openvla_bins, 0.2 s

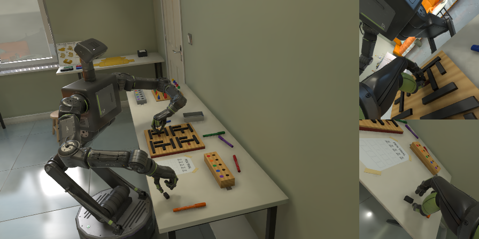R -57 292 1228, 9 90 43, 85 -30 44, 27, tips 15 25 124, 23 68 125, 7 68 125, -10 40 66, -21 39 59. L -126 65 1733, -12 96 25, 96 5 27, 10, tips 15 -35 124, 23 -60 125, 6 -60 125, -10 -43 56, -22 -41 51. Base. Camera 832, -7 -90 -42

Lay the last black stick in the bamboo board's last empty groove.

126 135 138 128 128 128 72 128 128 128 128 128 128 128 128 128 128 128 128 128 128 128 129 133 131 127 128 129 0 128 128 128 128 128 128 128 128 128 128 128 128 128 128 128 128 128 128
